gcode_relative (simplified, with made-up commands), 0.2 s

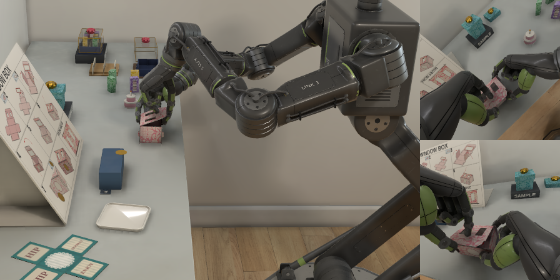R 561 -31 857, 9 76 -64, 100 -8 4, 31, tips 15 21 124, 15 89 125, 6 45 63, -10 43 56, -22 42 51. L 541 8 904, -23 -6 -97, -95 25 20, 10, tips 15 -29 124, 15 -64 125, 6 -44 74, -10 -40 66, -21 -39 60. Base. Camera 570 1713 1576, -8 -91 -41, -100 8 4

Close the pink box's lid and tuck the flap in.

T1 G91 G1 X0.0 Y0.0 Z0.0 A0.0 B0.0 C0.0 S15.9
T2 G91 G1 X-0.2 Y0.4 Z-0.3 A0.0 B0.0 C0.0 S9.9
